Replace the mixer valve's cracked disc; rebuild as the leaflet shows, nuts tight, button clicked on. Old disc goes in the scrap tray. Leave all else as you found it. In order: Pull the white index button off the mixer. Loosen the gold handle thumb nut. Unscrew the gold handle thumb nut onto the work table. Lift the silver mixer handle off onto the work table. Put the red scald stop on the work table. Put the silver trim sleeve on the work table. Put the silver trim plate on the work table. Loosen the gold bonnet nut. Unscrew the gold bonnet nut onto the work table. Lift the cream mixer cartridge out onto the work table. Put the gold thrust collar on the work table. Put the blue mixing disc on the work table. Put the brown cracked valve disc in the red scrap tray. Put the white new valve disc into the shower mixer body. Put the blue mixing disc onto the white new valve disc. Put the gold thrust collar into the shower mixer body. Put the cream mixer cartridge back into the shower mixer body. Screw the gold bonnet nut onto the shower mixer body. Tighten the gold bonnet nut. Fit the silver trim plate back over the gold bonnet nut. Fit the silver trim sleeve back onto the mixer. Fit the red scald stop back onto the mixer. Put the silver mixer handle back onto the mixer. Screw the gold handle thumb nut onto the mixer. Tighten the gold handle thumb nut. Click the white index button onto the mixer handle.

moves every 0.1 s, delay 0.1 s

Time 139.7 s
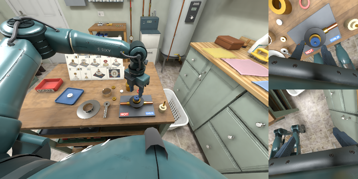C546 R622559280499600500598501482110e633523208 L505591329499600500573500432048e432523318 E510546

Le501499500
hold
L500502500
L500511500
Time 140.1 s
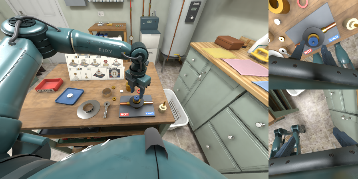C546 R622559280499600500598501482110e633523208 L506592328500600500573500432048e433523318 E510546

L501520500
L501518500
L500509500
L500503500
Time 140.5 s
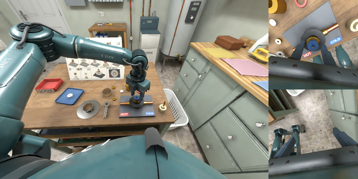C546 R622559280499600500598501482110e633523208 L506598328500600500573500432048e434526319 E510546

hold
hold
L500499500500500500460
L500499500500500500460
L500500500500500500460
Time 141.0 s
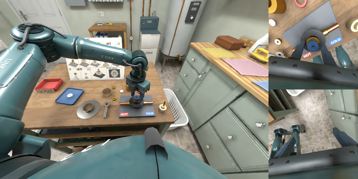C546 R622559280499600500598501482110e633523208 L506599328500600500573500432048e434526319 E510546

L500500500500500500461
hold
hold
hold
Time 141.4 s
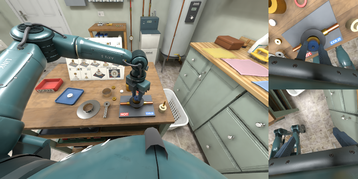C546 R622559280499600500598501482110e633523208 L506599328500600500573500432030e434526319 E510546

hold
L500488500
L497477501
L482478507
L467487513
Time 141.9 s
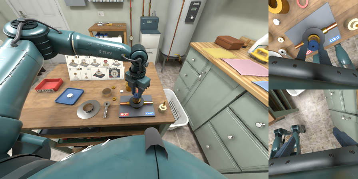C546 R622559280499600500598501482110e633523208 L505592328500600500573500432030e433524319 E510546

L457496516
L454503517
L453507518500500500500e463503485
L453509518
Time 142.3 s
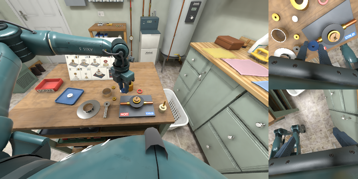C546 R622559280499600500598501482110e633523208 L486591336500600500573500432030e417524314 E510546

L454510517
L454512517
L455513517
L455514517
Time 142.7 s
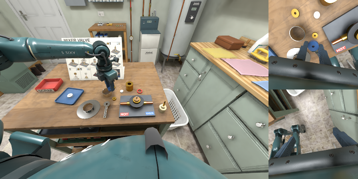C546 R622559280499600500598501482110e633523208 L466596343500600500573500432030e403527307 E510546

L455517517
L456518517500500500500
L458521516e487507489
L461524515
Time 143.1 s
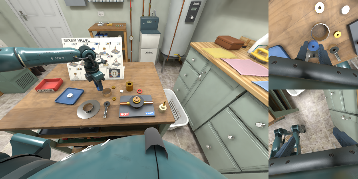C546 R622559280499600500598501482110e633523208 L446603351500600500573500432030e394532301 E510546

L469526512
L478527507
L489520504
L497512502
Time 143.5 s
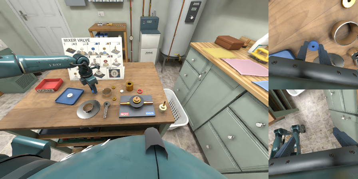C546 R622559280499600500598501482110e633523208 L434615355500600499573500432030e391536299 E510546

L501508500
L501507500
hold
L500503500
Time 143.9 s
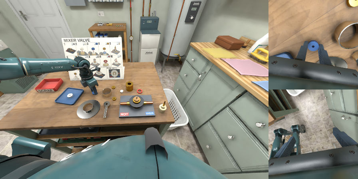C546 R622559280499600500598501482110e633523208 L434618356500600500573500432030e391538299 E510546

hold
hold
L500501500
L500500500500500500518
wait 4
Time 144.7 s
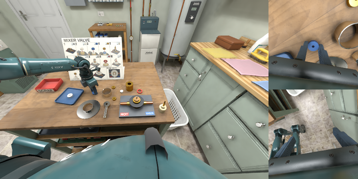C546 R622559280499600500598501482110e633523208 L434618356499600500573500432030e392538299 E510546

hold
hold
hold
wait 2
L500494500
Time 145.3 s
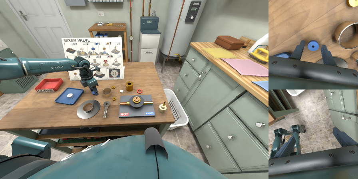C546 R622559280499600500598501482110e633523208 L434618356500600500573500432048e392538299 E510546

L502487499500500499500
L513477496502500497500
L525469492504500496500
L536469487505500496500
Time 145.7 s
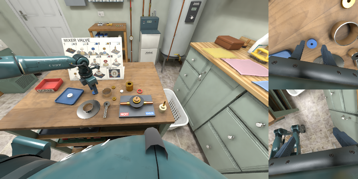C546 R622559280499600500598501482110e633523208 L436612355502600501573500432048e390536298 E510546

L543473485505500495500e502489501
L546477483505500495500e505488504
L547479483505500495500
L548482483505500495500
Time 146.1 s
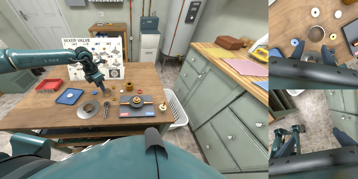C546 R622560280499600500598501482110e633523208 L454600348509599509573500432048e391532298 E510546

L549484483505500495500
L549486482505500495500
L549488482505500495500e523490516
L550491482506500495500e526489517
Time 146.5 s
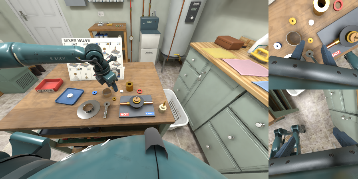C546 R622560280499600500598501482110e633523208 L473594342515598516573500432048e398529303 E510546

L550494481506500495500e530492518
L548498482505500495500e531495518
L544501484505500495500
L533502489505500494500
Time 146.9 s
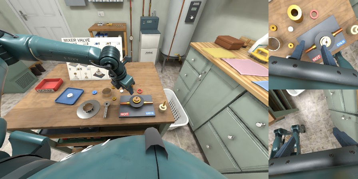C546 R622559280499600500598501482110e633523208 L497590332523594525573501432048e411525311 E510546

L521502493505500494500
L509501497
hold
hold
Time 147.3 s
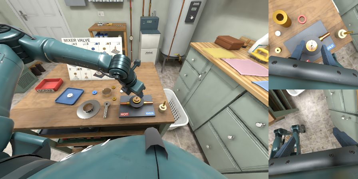C546 R622559280499600500598501482110e633523208 L507591329529591531573500432048e418526315 E510546

hold
hold
L500509500
L500517500
L500520500
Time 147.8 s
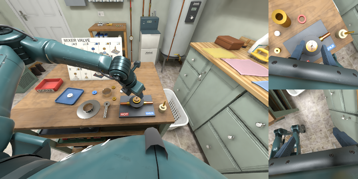C546 R622559280499600500598501482110e633523208 L507593329529591531573500432048e418527315 E510546

L499518500
L499513500
L500507500501500500500
hold
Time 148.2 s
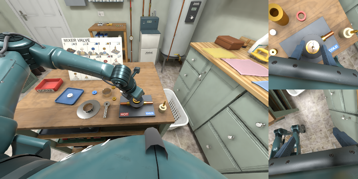C546 R622559280499600500598501482110e633523208 L507600329529591531573500432048e418531316 E510546

hold
hold
L500500500500500500460
L500500500500500500460
L500500500500500500460
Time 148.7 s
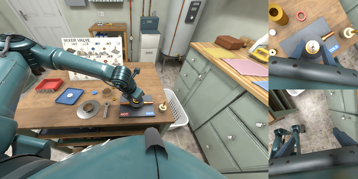C546 R622559280499600500598501482110e633523208 L507600329529590532573500432046e418531316 E510546

L500500500500500500463
hold
hold
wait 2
L500483500e499488498
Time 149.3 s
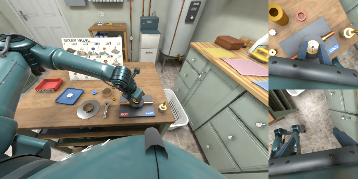C546 R622559280499600500598501482110e633523208 L507600329529590532573500432030e418531316 E510546

L497468501500499500500e494478494
L480471506500495500500
L460483512500490501500
L450492514500488500500
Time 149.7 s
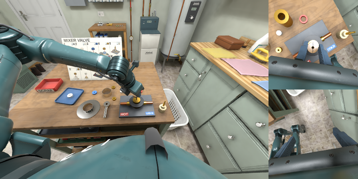C546 R622559280499600500598501482110e633523208 L503590330528590533576500435030e414525313 E510546

L447498515500487500500
L447501515500488500500e461505471
L446503515500488501500
L446504515500488501500
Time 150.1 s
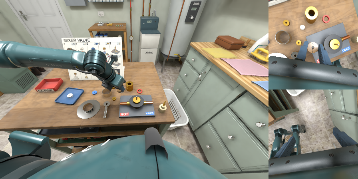C546 R622559280499600500598501482110e633523208 L481589336522590537586500449030e396527302 E510546

L446504515500488500500
L446504515500487500500
L446505515500487500500
L447505515500488501500
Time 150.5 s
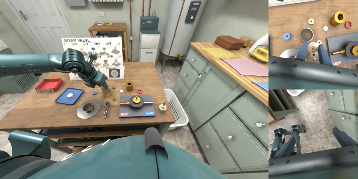C546 R622559280499600500598501482110e633523208 L457590343515590540594500466030e382533287 E510546

L447505515500488501500
L447505515500487500500
L446505515500487500500
L446506514500488500500
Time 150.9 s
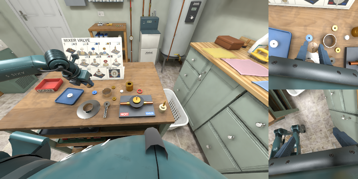C546 R622559280499600500598501482110e633523208 L434593350507590542599500484030e375537275 E510546

L447506514500488501500
L447506514500488501500
L446506515500488500500
L446505515501487500500
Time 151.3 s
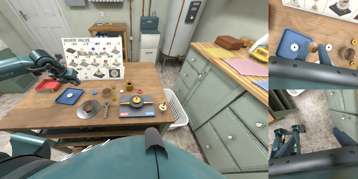C546 R622559280499600500598501482110e633523208 L410595356499591542600500503030e372540269 E510546

L446505514501487501500
L447506514500488501500
Re500501500 L447505515500488500500e502496506
L447505514500488500500
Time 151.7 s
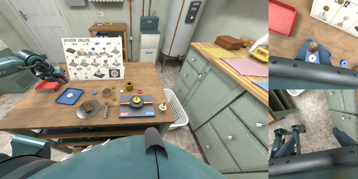C546 R622559280499600500598501482110e633523208 L386598363491591541598500521030e372540268 E510546

L447504514501488501500
L447506513500487501500
L450505513500487500500
L462504510501488500500
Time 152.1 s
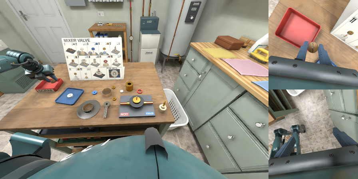C546 R622559280499600500598501482110e633523208 L363600369484591539592500539030e374539273 E510546

L475502507501488501500
L483501505500488501500
L486501504500489501500
L491501502500493500500
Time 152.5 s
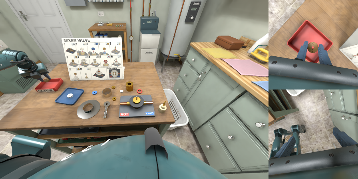C546 R622559280499600500598501482110e633524208 L350601372477590536583500555030e377539280 E510546

L497501501500497500500
L500500500
hold
L501501500
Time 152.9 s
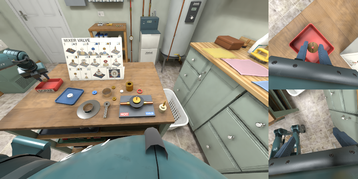C546 R622559280499600500598501482110e633523208 L348602373474590534579500561030e378539282 E510546

L502506499
L503513499e502500503
L502518499
L501519500
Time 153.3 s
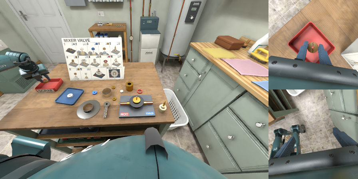C546 R622559280499600500598501482110e633523208 L348605372474590534579500561030e378539282 E510546

L500520500
L500518500
L500515500
L500512500
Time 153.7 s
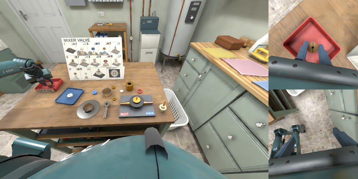C546 R622559280499600500598501482110e633523208 L349613372474590534580500561030e379541284 E510546

L500507500
hold
hold
L501501499
L501500498499500500518
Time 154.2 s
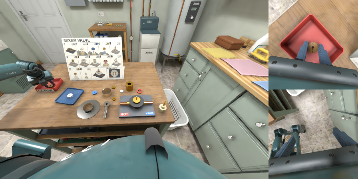C546 R622559280499600500598501482110e633523208 L349616373474590534579500561030e380542285 E510546

hold
hold
hold
hold
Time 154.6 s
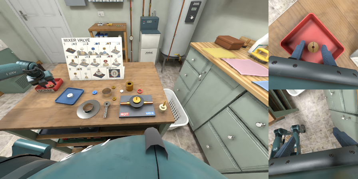C546 R622559280499600500598501482110e633523208 L349616372474591534579500561048e380542284 E510546

hold
L500482500
L503466499500501499500
L518467492496505497500
L534479484492508495500
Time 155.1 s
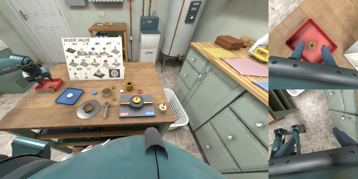C546 R622559280499600500598501482110e633523208 L350606371476591533580500560048e378540282 E510546

L545491478490510494500
L550500475490511494500
L552505474490511494500
L553507473489510494500
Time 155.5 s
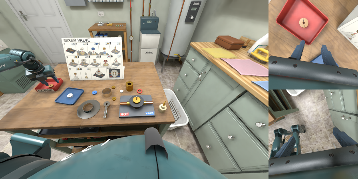C546 R622559280499600500598501482110e633523208 L370603362487596523588500547048e375538275 E510546

L552507473488510494500e501497498
L549505475488511495500
L539503480488511496500
L527503485489510496500
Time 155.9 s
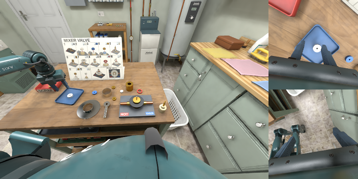C546 R622559280499600500598501482110e633524208 L391605351497600508595501532048e375538274 E510546

L514502491493506497500
L505501497
hold
L500500500
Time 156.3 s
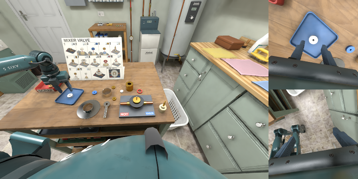C546 R622559280499600500598501482110e633524208 L396606348500600500597500525048e376538277 E510546

L500502500
L500510500
L500519500
L500522500
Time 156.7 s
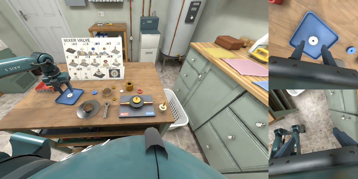C546 R622559280499600500598501482110e633524208 L396608348500600500597500525048e376538277 E510546

L500521500
L500515501
L500508501
hold
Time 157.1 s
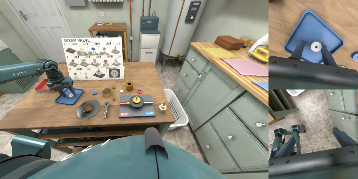C546 R622559280499600500598501482110e633524208 L396616348500600500597500525048e377539279 E510546

hold
L500500500500500500460
L500500500500500500460
L500500500500500500460
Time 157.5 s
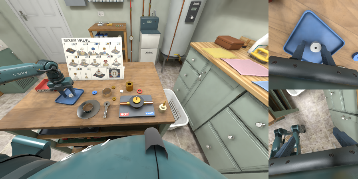C546 R622559280499600500598501482110e633524208 L396617348500600500597500525040e377539279 E510546

L500500500500500500464
hold
hold
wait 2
L500488500
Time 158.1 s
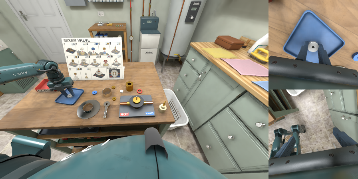C546 R622559280499600500598501482110e633524208 L396617348500600500597500525028e377539279 E510546

L502476499
L514472497500505500500
L528473495499510500500
L540476494499512500500e503492505
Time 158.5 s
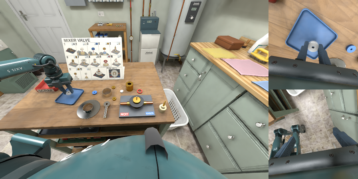C546 R622559280499600500598501482110e633524208 L400607347500600500598500520028e376538277 E510546

L547480492499512500500e505490509
L550483491500512500500e508491514
L551485491500512499500e509491515
L551486491500512499500
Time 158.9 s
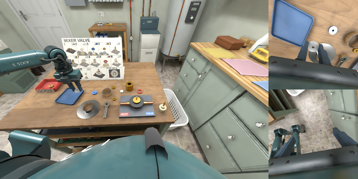C546 R622559280499600500598501482110e633524208 L421599344500600500600500502028e378535281 E510546

L552488490499512500500
L552490490499512500500
L552491491500512499500
L553492491500512499500e526487527
